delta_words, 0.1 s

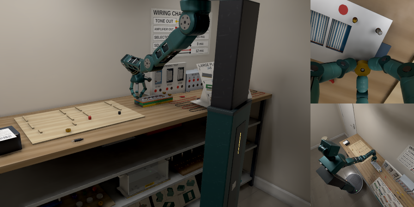R -107 444 1609, -1 100 0, -88 -1 -48, 21, tips 0 -19 150, 16 9 151, -16 9 151. Base. Camera 503, 1 29 96, 100 -2 0

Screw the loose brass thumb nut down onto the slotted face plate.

R left 1 near 1 ccw 23 close 2t500502499i499499499m500500499 B500500500
